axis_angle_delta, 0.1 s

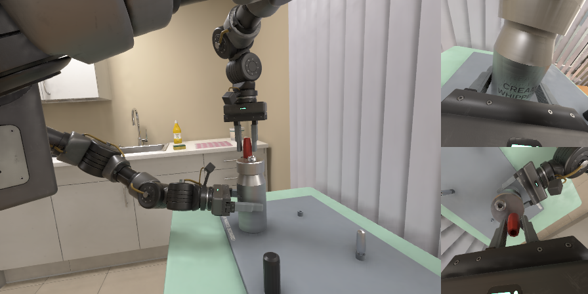R 555 -259 240, 0 0 -100, -22 97 0, 31. L 545 -283 91, 55 -83 -12, -84 -55 0, 79. Base. Camera 12 -521 339, 83 53 -16, 53 -84 -6

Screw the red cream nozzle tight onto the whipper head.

right position: 0.0 0.0 0.0; rotation: 0.00 0.00 1.00 32.0
left position: 0.0 0.0 0.0; rotation: 0.38 0.74 0.55 0.1; gripper: 6.9
base: 0.0 0.0 0.0
